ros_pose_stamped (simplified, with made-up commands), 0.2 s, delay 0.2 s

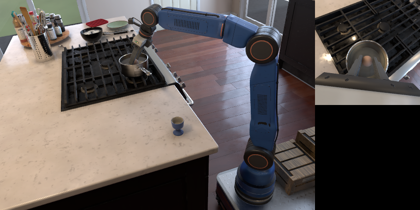R 767 -530 1029, 38 -35 -86, -67 -74 1, 41. Camera 954 718 1603, -18 -80 -57, -95 29 -10
pose: {position: {x: 0.7672, y: -0.5301, z: 1.0292}, orientation: {x: 0.900, y: -0.346, z: 0.246, w: 0.098}}
gripper: {position: 0.0411}

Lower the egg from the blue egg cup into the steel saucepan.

pose: {position: {x: 0.7688, y: -0.5323, z: 1.0146}, orientation: {x: 0.900, y: -0.346, z: 0.246, w: 0.098}}
gripper: {position: 0.0390}
